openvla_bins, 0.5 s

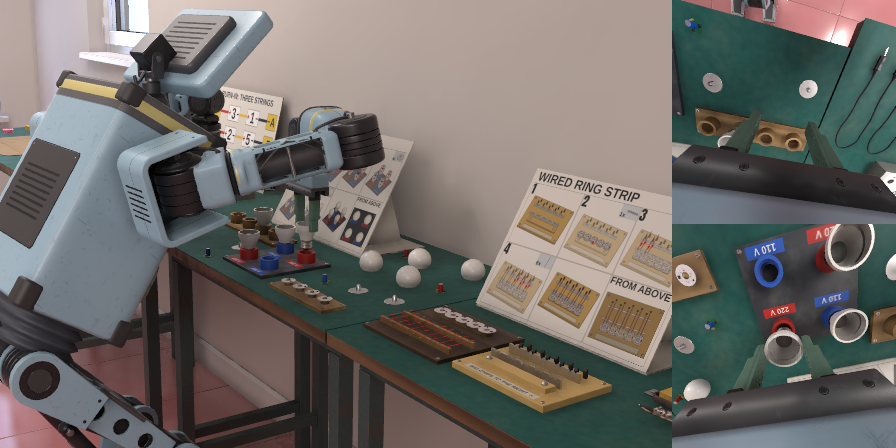R -66 0 2132, -2 97 24, -54 -21 81, 48. L -323 -104 2394, 0 97 24, -54 -20 82, 62. Base. Camera 603, 1 -97 -24

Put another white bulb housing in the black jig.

128 148 133 128 128 128 93 128 128 128 128 128 128 144 128 128 128
